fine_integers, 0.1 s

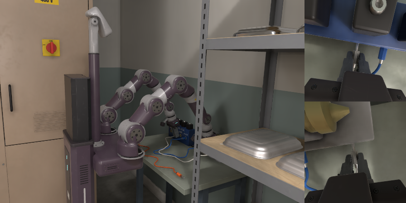R 565 -176 60, 33 1 -94, 5 -100 0, 15. L 556 184 59, 33 1 -94, 3 -100 0, 15. Base. Camera -388 -1245 607, 46 87 -18, 89 -46 2
56510,-17636,5959,-30885,-743,-5301,1456,55569,18405,5910,-30942,-488,-5299,1457,0,0,0

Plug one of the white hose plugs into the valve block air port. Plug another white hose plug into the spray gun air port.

57780,-17579,6107,-30828,-705,-5563,0,56748,18418,6013,-30841,-465,-5607,0,-17,0,0
